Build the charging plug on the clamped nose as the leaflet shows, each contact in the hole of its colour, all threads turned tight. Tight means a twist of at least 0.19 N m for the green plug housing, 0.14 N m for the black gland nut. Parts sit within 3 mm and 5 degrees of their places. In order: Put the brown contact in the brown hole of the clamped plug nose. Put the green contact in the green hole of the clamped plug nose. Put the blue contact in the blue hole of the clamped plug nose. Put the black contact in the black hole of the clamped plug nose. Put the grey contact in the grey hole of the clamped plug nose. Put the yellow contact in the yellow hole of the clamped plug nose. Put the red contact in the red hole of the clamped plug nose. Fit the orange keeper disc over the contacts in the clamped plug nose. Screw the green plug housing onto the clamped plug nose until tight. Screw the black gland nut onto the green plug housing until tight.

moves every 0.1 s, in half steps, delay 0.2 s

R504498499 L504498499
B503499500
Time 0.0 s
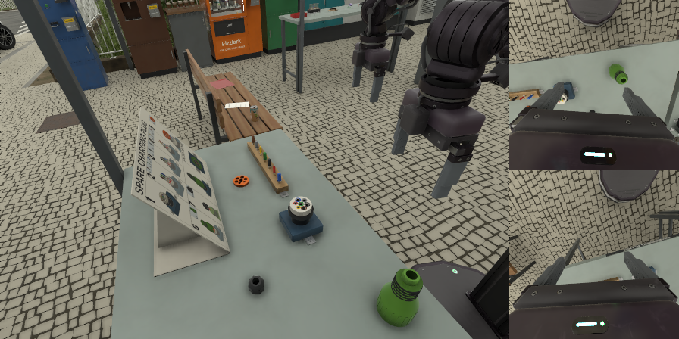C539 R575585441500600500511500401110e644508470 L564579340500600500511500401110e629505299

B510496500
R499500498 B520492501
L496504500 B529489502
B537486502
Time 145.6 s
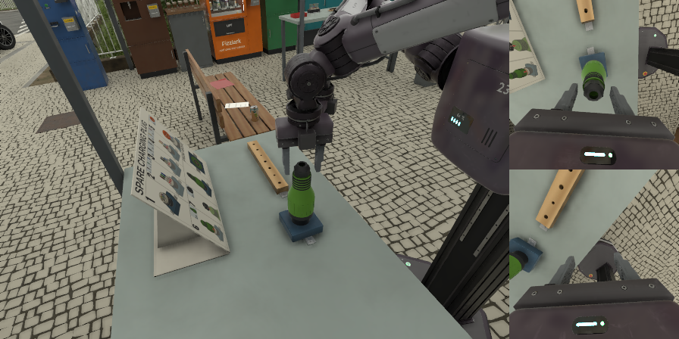C539 R540613429500600500546500589072e580529489 L519598371500600500600500505060e584505325

L520432496
L536430494
L559450492
L573474488e525482455
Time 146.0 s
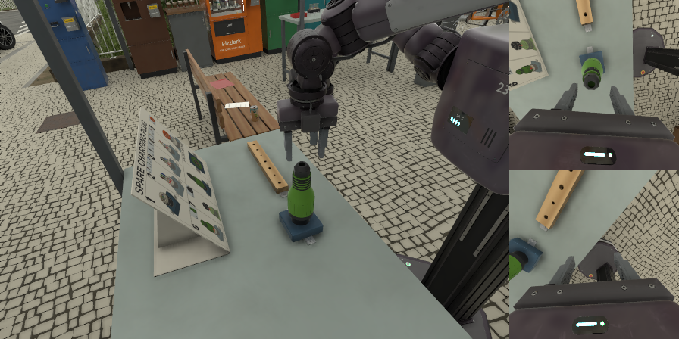C539 R540613429500600500546500589072e580529489 L523585370500600500600500505060e590499324

L564488488
L546492490
L525496497
hold
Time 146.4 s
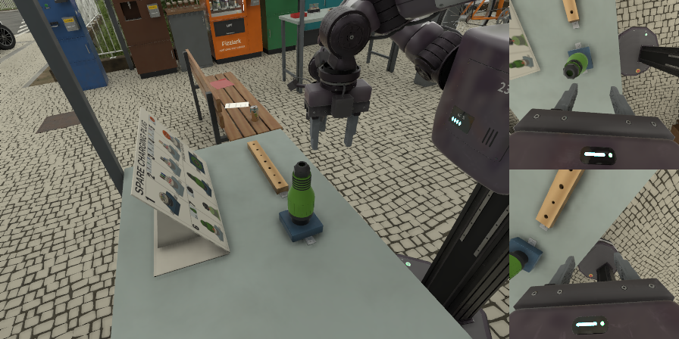C539 R540612428500600500546500589072e580529489 L536581368500600500600500505060e596496316

hold
hold
hold
hold
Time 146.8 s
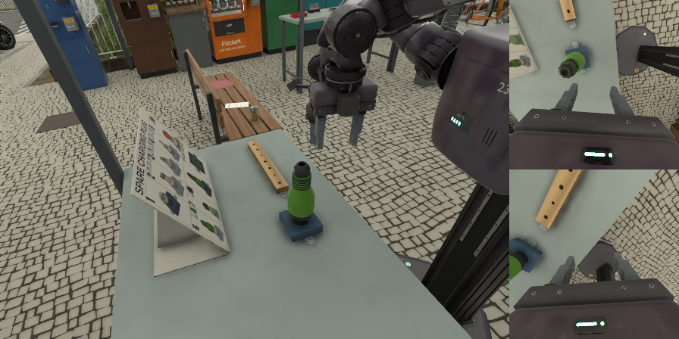C539 R540613429500600500546500589072e580529489 L536581369500600500600500505060e596495315

hold
hold
hold
hold
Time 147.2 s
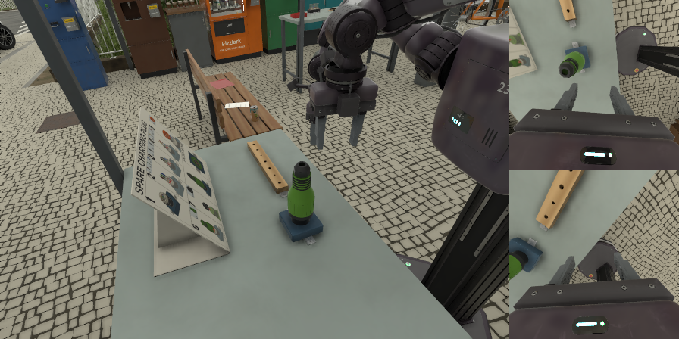C539 R540612428500600500546500589072e580529489 L536581368500600500600500505060e596495315

hold
hold
hold
hold
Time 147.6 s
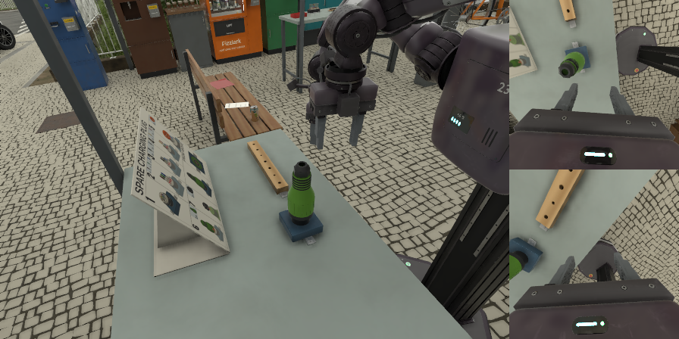C539 R540612429500600500546500589072e580529489 L536581369500600500600500505060e596495315

hold
hold
hold
hold
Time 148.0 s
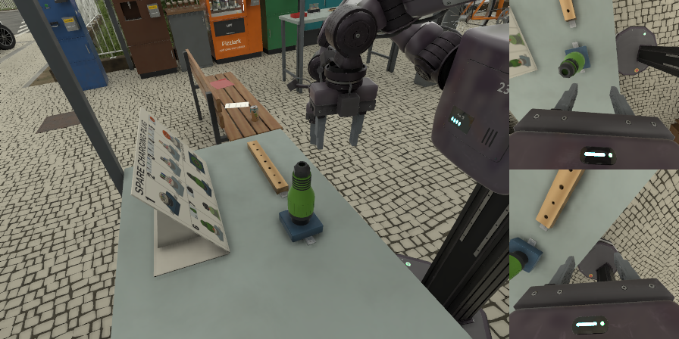C539 R540612429500600500546500589072e580529489 L536581369500600500600500505060e596495315

done
